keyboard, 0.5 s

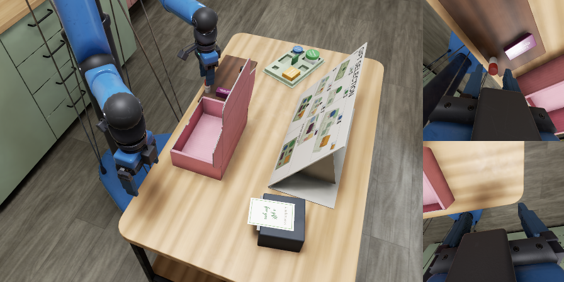R -187 714 483, 0 100 0, -37 0 -93, 94. L -33 801 949, 0 100 0, 39 0 -92, 42. Base. Camera 880, -2 77 63, 100 2 0

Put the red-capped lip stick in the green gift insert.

L> f28 x6
